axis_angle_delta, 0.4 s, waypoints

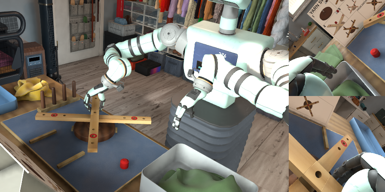R 457 -305 97, 3 4 -100, 76 -65 -1, 26, tips 13 18 105, 18 57 105, 4 57 105. L 394 76 204, 0 -1 -100, -100 1 0, 81, tips 13 10 103, 18 -89 104, 3 -90 105. Base. Camera 1075 446 678, -69 -56 -46, -66 74 9

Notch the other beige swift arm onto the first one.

right position: -0.1 0.1 -0.2; rotation: -0.21 0.21 -0.96 3.7; gripper: 1.2; thumb: 0.1 2.5 -0.8; index: -0.1 -1.6 -0.5; middle: 0.0 -0.9 -0.3
left position: 0.0 0.0 0.0; rotation: 0.53 0.11 0.84 0.6
base: 0.0 0.1 0.0
